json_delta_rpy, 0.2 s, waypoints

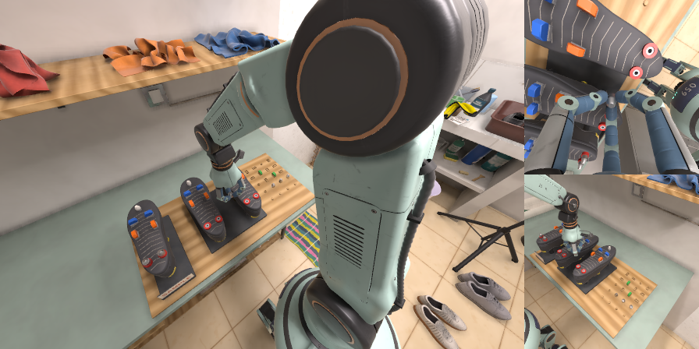R 384 39 214, 1 -1 -100, -100 7 -1, 13, tips 0 -15 146, 13 7 146, -12 7 146. Base. Camera 35 163 714, 53 -40 -75, -60 -80 0

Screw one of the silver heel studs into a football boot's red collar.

{"arm": {"position": {"x": -15.7, "y": 59.3, "z": -5.0}, "rotation": {"roll": 0.7, "pitch": 0.8, "yaw": 8.5}, "grip": 0.00, "thumb": {"thumb_x": 0.0, "thumb_y": 11.2, "thumb_z": -5.4}, "index": {"index_x": -15.1, "index_y": -8.5, "index_z": -9.1}, "middle": {"middle_x": 15.3, "middle_y": -8.3, "middle_z": -9.2}}, "base": {"forward": 0.0, "left": 0.1, "turn_left": 0.0}}
